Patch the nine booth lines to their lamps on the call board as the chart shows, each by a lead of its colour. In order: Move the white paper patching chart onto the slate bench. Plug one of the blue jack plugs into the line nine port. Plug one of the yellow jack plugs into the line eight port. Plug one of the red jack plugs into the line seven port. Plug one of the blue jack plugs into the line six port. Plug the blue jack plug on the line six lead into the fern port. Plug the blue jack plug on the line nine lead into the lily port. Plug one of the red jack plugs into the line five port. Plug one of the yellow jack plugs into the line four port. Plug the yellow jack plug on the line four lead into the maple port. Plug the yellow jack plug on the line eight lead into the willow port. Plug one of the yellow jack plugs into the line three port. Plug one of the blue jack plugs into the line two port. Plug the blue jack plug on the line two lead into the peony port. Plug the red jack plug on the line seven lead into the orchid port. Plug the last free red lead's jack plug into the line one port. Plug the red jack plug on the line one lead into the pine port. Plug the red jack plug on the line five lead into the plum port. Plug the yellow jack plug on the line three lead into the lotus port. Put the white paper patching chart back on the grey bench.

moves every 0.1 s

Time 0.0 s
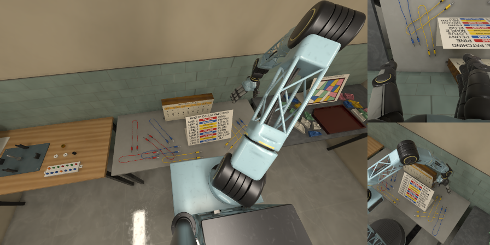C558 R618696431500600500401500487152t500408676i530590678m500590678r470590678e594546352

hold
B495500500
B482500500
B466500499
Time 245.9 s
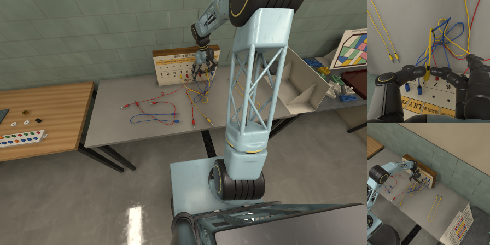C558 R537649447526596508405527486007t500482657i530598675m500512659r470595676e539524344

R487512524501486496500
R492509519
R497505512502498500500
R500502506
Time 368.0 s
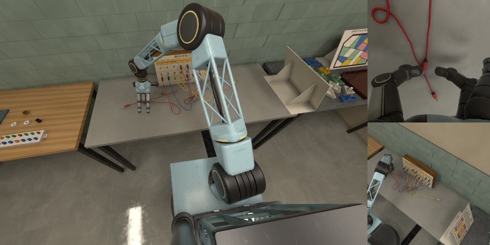C558 R429685416494600495500495400027t500474658i530624657m500524660r470618663e510550365

Rr500503497
R500501500r500503497
R499505499500499501500
R499510499500498501500r500505496
R499515499500498500500
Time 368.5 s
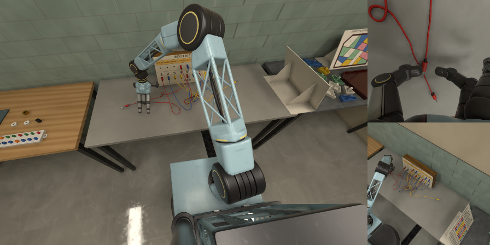C558 R429687416493600495501495400027t500474658i530624657m500524660r470616664e510551366

R499517498500498500500
R499513494r500505496
R500507489r500504496
R499502485
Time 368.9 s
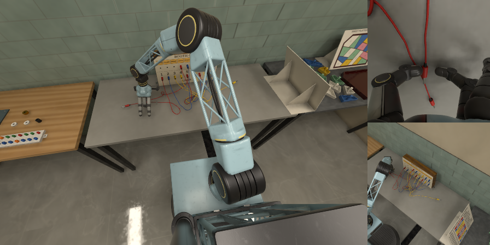C558 R428693413493600495503495400027t500474658i530624657m500524660r470621660e509553366

R499501484r500504496
R499502489r500503497
R500504495
R500504499
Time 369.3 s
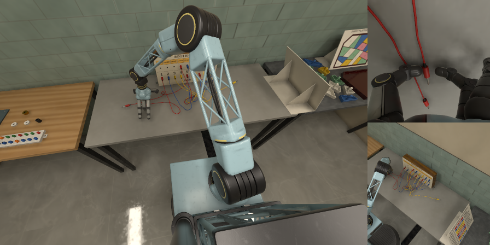C558 R428694409493600495503495400027t500474658i530624657m500524660r470620661e508552365

R500504499r500503497
hold
Rr500503497
Rr500503497
Rr500503497
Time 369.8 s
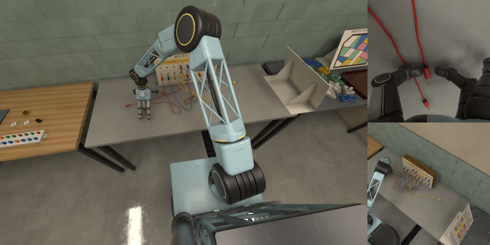C558 R428694409493600495503496400026t500474657i530624657m500524660r470618663e508552365

R501502499499499500500t500501501m500498500r500507494
R504501498499495500500t500504501m500495500
R506500497499490500500
R505502497499487500500m500495500
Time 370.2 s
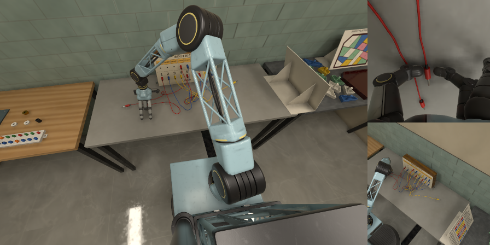C558 R429694408494600494512495401019t500477658i530624657m500520660r470624657e510552366

R503504499499487500500t500504500m500495500r500501499
R501504500499491500500m500495500
R500503499m500495500
Rt500503501m500495500
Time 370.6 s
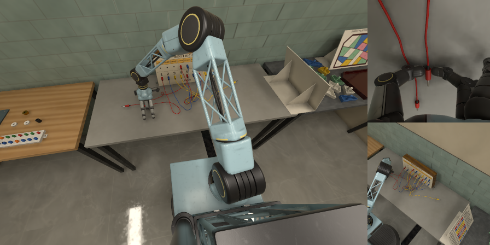C558 R430694408494600494523495403012t500480657i530624657m500515660r470625657e511553367

Rt500499501m500499500
Rt500504499i500498502m500492496r500498502
Rt500509496i500496504m500484491r500494505
R500500499t500513494i500493506m500479487r500493506
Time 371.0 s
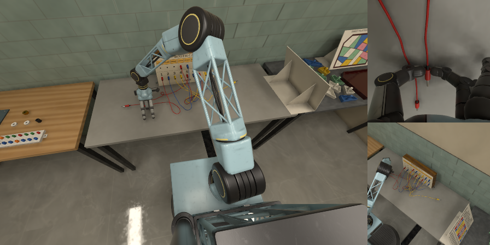C558 R430694408494600493523495403008t500481657i530622659m500512659r470621660e511553367

R501497499i500492506r500492506
R501493500i500492506r500492506
R500489500t500512494i500492506m500480488r500492506
R500486500i500492505r500492505
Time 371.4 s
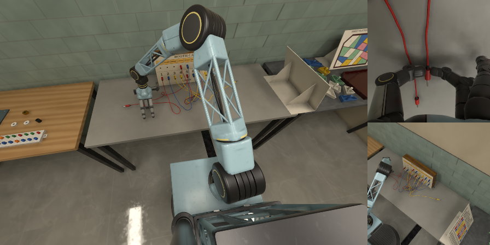C558 R430691408494600493523494403007t500482657i530613666m500512660r470612667e512552367

R500483500i500492505r500492505e501490492
R500482500i500492505r500492505e501489492
R500484500i500492505r500492505
R500490501i500492504r500492505
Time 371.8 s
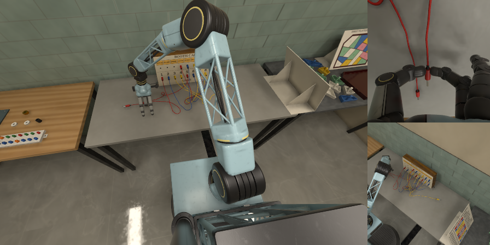C558 R430684408494600493523495403007t500482657i530603672m500512660r470603673e513548364

Ri500492504r500494503
Ri500493504r500497501
hold
R501498500i500497502r500498501
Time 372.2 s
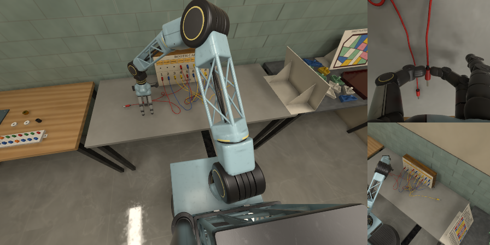C558 R430684408494600493523494403007t500482657i530596676m500512660r470598675e513548364

R502490499501501500500r500496501
R504480498501504500500
R511466496502511500500
R518455494504517501500
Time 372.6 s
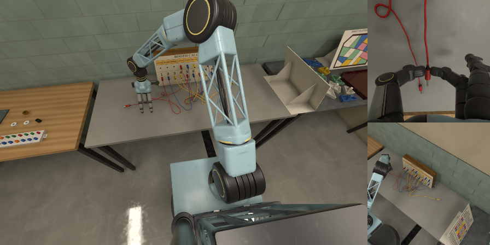C558 R433674407493600496512497401007t500482657i530595676m500512660r470594676e516542359

R525451493505523501500e520457461
R530453493506526500500e518459457
R535457497506529498500
R539458499506532498500
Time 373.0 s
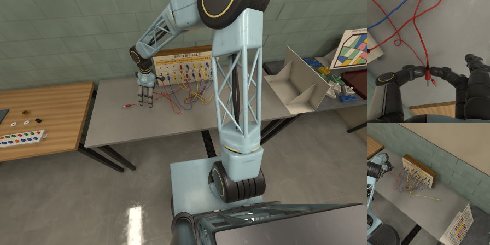C558 R446655405494600508473506404007t500482657i530595676m500512660r470594676e523524341

R543462503507534497500
R547468508507535496500
R547476515506536494500
R547484523505536494500
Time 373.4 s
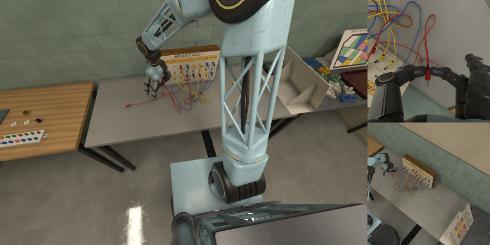C558 R465642410505598518430516430007t500482657i530595676m500512660r470594676e525513324

R544495534505535493500
R539505544504534492500
R530515552503531492500
R521523558502526493500
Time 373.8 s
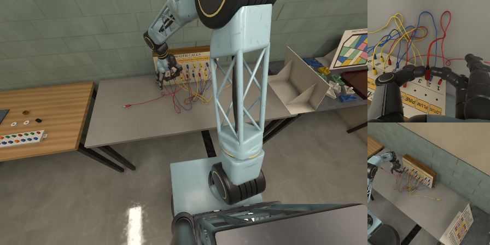C558 R481645428522596516408526470007t500482657i530595676m500512660r470594676e520518331

R514524555502520494500
R507522549501513496500
R502516538501508497500
R500511527
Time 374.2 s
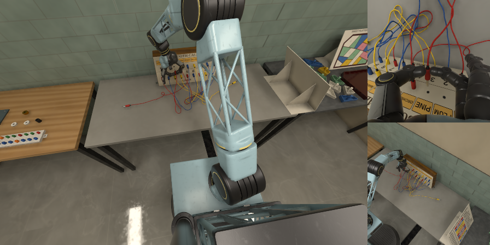C558 R484652446529595511406531488007t500482657i530595676m500512660r470594676e513532347

R498506515
R499502507
R500501502501500500500
R500501501
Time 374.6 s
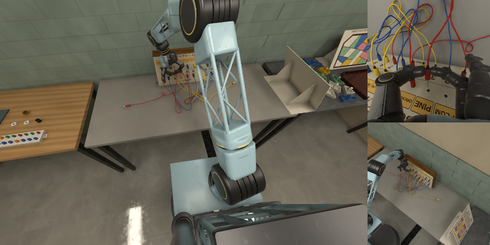C558 R483653449530595512406531488007t500482657i530595676m500512660r470594676e512535351

hold
hold
R500499500500498500500
R500499501501496500500
R500499502501495500500
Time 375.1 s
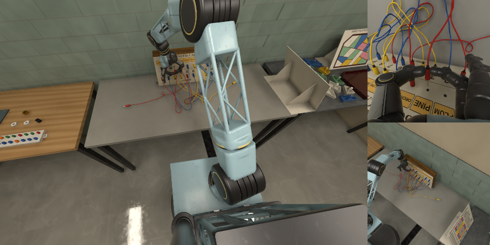C558 R483653449529595514406531486007t500482657i530595676m500512660r470594676e512534350

R500500503501494500500
R500500504500495500500
R500500505
R499500505
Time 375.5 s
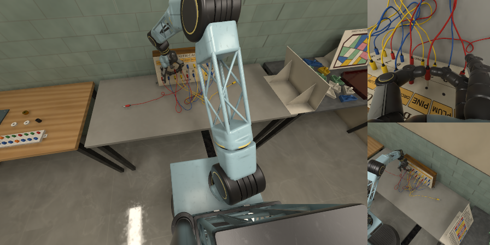C558 R483653451529595516407531480007t500482657i530595676m500512660r470594676e512534351

R499500505
R499500505
R499500506
R499502505
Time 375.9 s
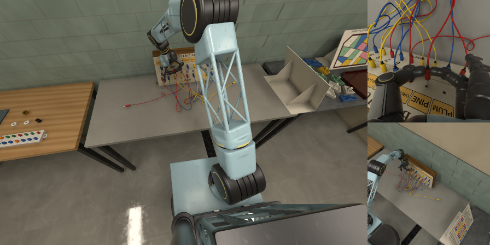C558 R482653453529595516407531480007t500482657i530595676m500512660r470594676e512536352

R500502504
R500501504
R499499506
R498499506501499500500
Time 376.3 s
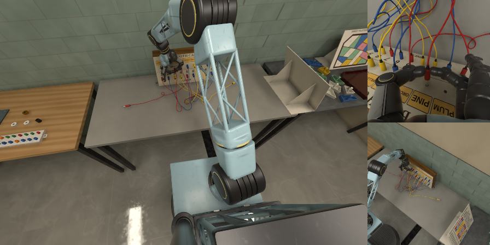C558 R482654455529595516407531481007t500482657i530595676m500512660r470594676e512537353

R498499505
R498499505
R498500507
R499500507
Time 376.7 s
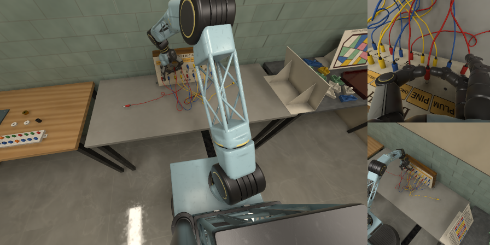C558 R482653457529594517407532480007t500482657i530595676m500512660r470594676e511538354

hold
hold
R500500502501500500500
hold
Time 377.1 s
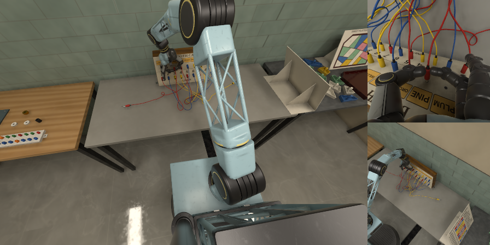C558 R482653458528594517407532481007t500482657i530595676m500512660r470594676e511538355

hold
R501500501500499500500t500507497m500488494
R501500500500498501500t500501500m500498500
R501501498501495501500t500499500m500501500
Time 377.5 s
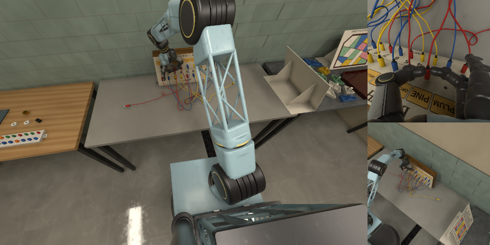C558 R482653458528594518407531480008t500482658i530595676m500513660r470594676e512538354

R502502497501493501500
R502504495501492501500t500499500m500500499
R502504495501493501500t500498500m500500499
R501503496501496501500t500495500i500502499m500503499r500502499
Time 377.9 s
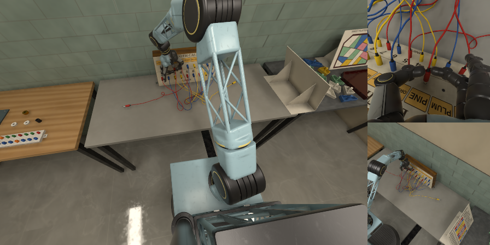C558 R482654456525594522409531471012t500480658i530595676m500515660r470594676e514535352

Rt500495500m500504499
Rm500503500
Rt500499500i500511494m500503500r500512494
Rt500504500i500528481m500499500r500529482
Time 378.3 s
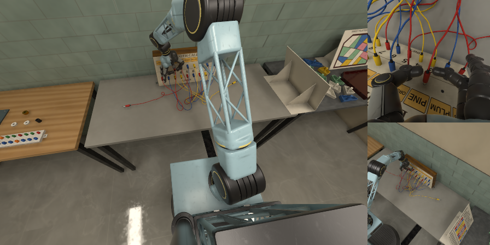C558 R482655456524594523409530470019t500476657i530598675m500518660r470597674e514534351

Rt500507500m500496500
Rr500518487
Rt500505500m500496500
Rt500499500m500496500
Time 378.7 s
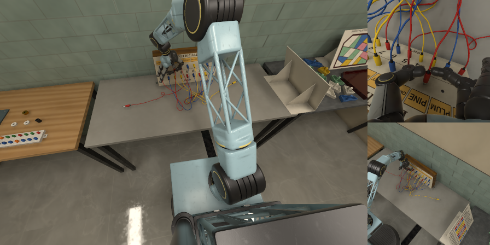C558 R482655456524594523409530470010t500481658i530624658m500515660r470624658e514534351

Rt500499500m500500501
Rt500504497i500498502m500492496r500498502
Rt500510494i500495504m500485490r500493506
Rt500514492i500493506m500479486
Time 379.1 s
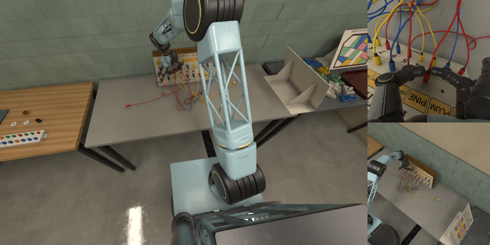C558 R482655456524594523409530470007t500482657i530623658m500512659r470623659e514534351

R500500501t500514493i500492506m500479487r500492506
Ri500492506m500480488r500492506
Ri500492506r500492506
R499499502t500514493i500492505r500492505
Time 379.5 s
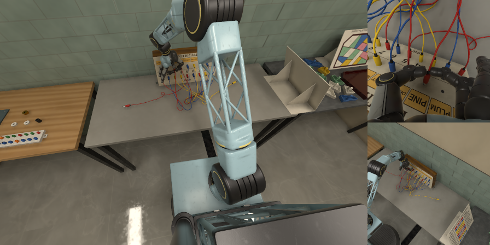C558 R482655456524594523409530470005t500483656i530613666m500511658r470613667e514534351

R499499504i500492505r500492505
R499500507i500492505m500479488r500492505
R498500509i500492505r500492505
R498500510i500492504r500493504
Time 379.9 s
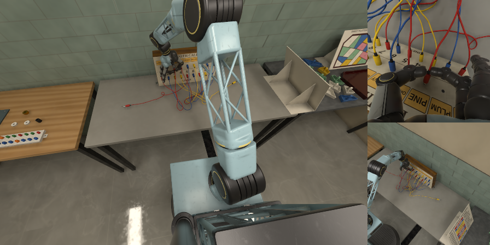C558 R482655457524594523409530470005t500484657i530604672m500511658r470604672e514535352

R498499511501501500500i500491504
R498500513
R498500511500501500500i500496502r500498501
R498499510500501500500
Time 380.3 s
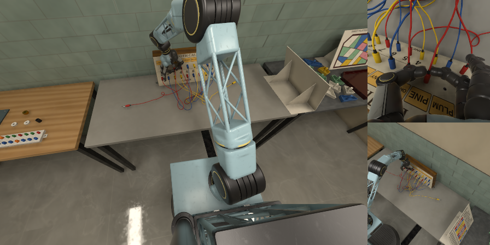C558 R482655459524594524409530472004t500484657i530596675m500511659r470599675e514536353

R498500511
R498500513501501500500
R498500515
R500502502499500500500
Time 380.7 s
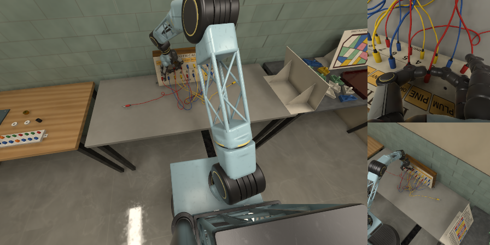C558 R482655460524594524409531472005t500484657i530595676m500512659r470598675e513537355

R500502501499500500500
hold
R499500503
hold
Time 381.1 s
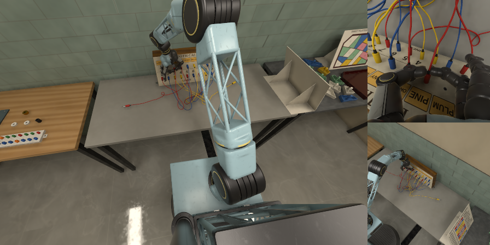C558 R482655459524594523409531472004t500484657i530595676m500511659r470598675e513536353

Rr500499500
R499501503t500508496i500508497m500486492r500506496
R500501502t500498500i500517491m500501498r500516491
Rt500491502i500522487m500511501r500517490
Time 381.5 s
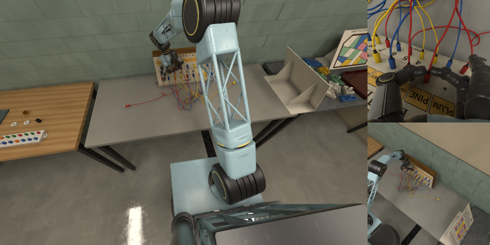C558 R482655459524594523409530472007t500482657i530605671m500512658r470608670e513536353

R500501501t500490502m500513501r500516489
Rt500490502i500515489m500513502r500509493
R499499499t500494500i500509492m500506501r500509493
R497493496500499500500t500496500m500501500r500507494
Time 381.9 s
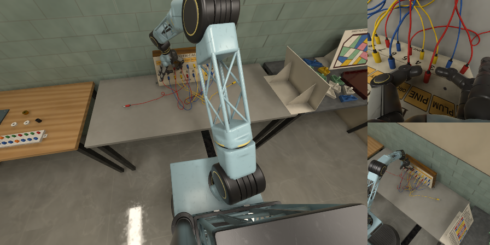C558 R482655459524594523409531472029t500473658i530622659m500525660r470619662e513536353

R492488490500497501500t500499500i500503497m500499500r500505496
R483489483499491502500t500501500r500505496
R473496478498485503500t500502500
R461510475496478504500
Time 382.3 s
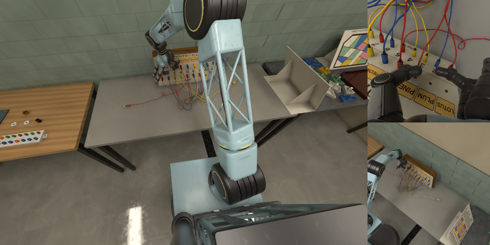C558 R473652452518595525414527457027t500473658i530625657m500524660r470623658e514532349

R452519473495472505500r500502498
R448524471494469505500
R446524470494468504500
R445522469494468504500
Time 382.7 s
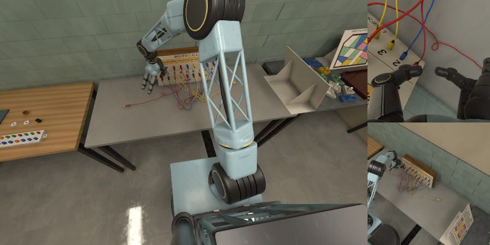C558 R450661440502598522440519422027t500474658i530625657m500524660r470624657e515534351

R445522468493469503500
R446521469493469502500
R444521469493468502500
R444520469493468501500
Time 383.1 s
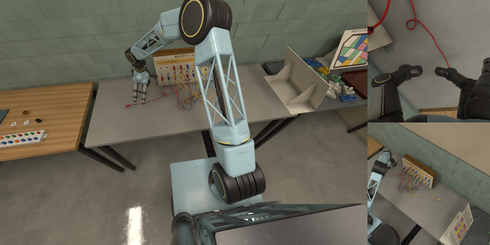C558 R427670427493599511481509402027t500474658i530625657m500524660r470624657e512542358

R445519469493469500500
R445518469493469500500
R446518470493469499500
R453518474494473498500
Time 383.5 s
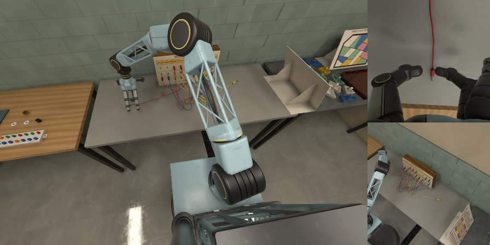C558 R404678414494600497526499403027t500474658i530625657m500524660r470624657e502557366

R463519479495478498500
R478518488497487499500
R491515495499494500500
R498509498
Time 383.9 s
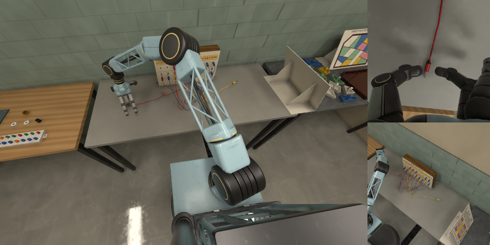C558 R396685409497600493542495409027t500474658i530625657m500524660r470624657e494568369

R499504499
R500501500
hold
hold
hold
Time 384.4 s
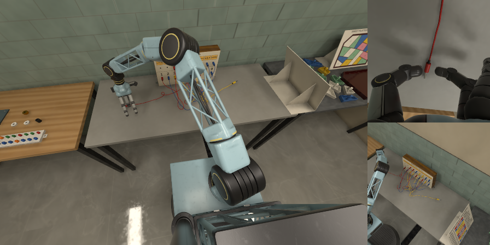C558 R396685409496600493542495409027t500474658i530625657m500524660r470624657e493568370

R499505498
R499511496499500500500
R499516496
R500518499
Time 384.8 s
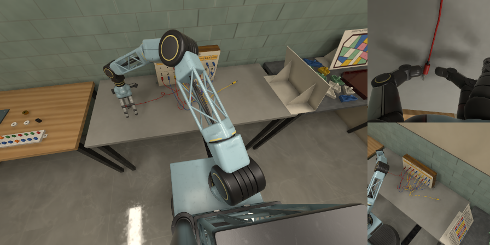C558 R396689408496600492542494409027t500474658i530625657m500524660r470624657e493570370

R500515499
R500510500
R500505500
R500503500
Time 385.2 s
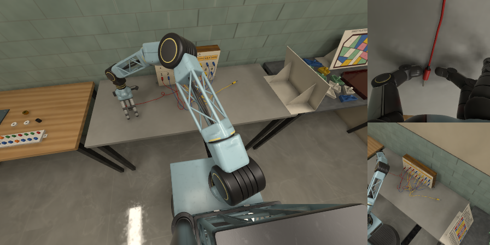C558 R395694408496600492542494409026t500474657i530625657m500524660r470624657e492573371

hold
hold
R501502499t500500501m500499500
R502502500t500503501m500495500
hold
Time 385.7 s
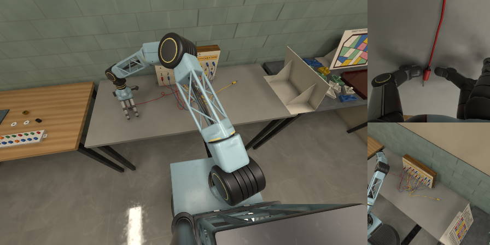C558 R396694408496600493542495409023t500476657i530625657m500522660r470624657e492572371

Rt500504501m500495500
Rt500503501m500495500
Rm500495500
Rt500503501m500495500
